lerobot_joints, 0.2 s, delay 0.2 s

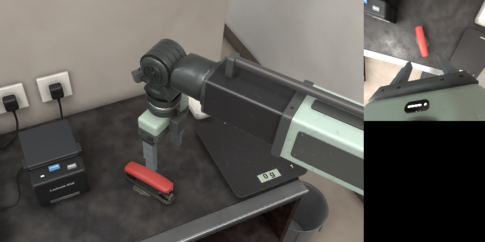R joints 56 117 0 -90 4, 401 -531 982, 0 0 -100, -87 -50 0, 80. Torso joints 738. Camera 633 20 1737, -30 -61 -74, -91 41 3
{"j1.pos": 56.4, "j2.pos": 116.8, "j3.pos": -0.2, "j4.pos": -90.1, "j5.pos": 3.6, "grip.pos": 73, "t1.pos": 737.8}

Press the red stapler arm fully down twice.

{"done": true}
